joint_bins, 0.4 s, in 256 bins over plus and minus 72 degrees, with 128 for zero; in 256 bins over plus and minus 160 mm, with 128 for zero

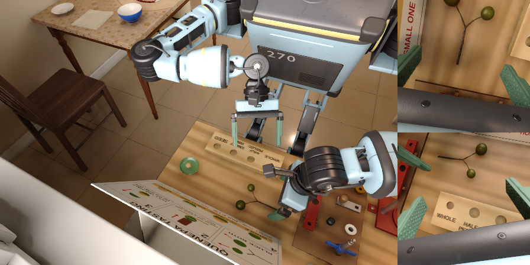R joints 112 27 -90 137 44 -87 83, 416 -15 147, 56 30 -77, 46 -89 0, 110. L joints 121 33 -101 98 97 -66 -25, 520 94 89, 1 -27 -96, -100 -4 0, 110. Torso joints 384. Base. Camera 828 74 743, -50 -34 -80, -47 88 -8

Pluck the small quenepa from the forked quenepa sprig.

128 128 128 128 128 128 128 255 125 127 127 127 125 130 128 120 128 128 128 128
